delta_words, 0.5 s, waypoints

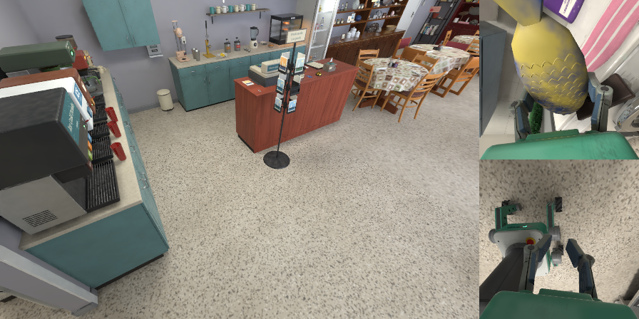R -3774 1423 -3429, 0 100 0, -98 0 -21, 28. L -3337 1062 -3544, 49 22 -84, -62 76 -16, 83. Base. Camera 2044, -1 68 73, 100 1 0

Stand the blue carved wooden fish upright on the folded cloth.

R right 0 L left 6 down 1 near 103 ccw 6 close 10 B500500500
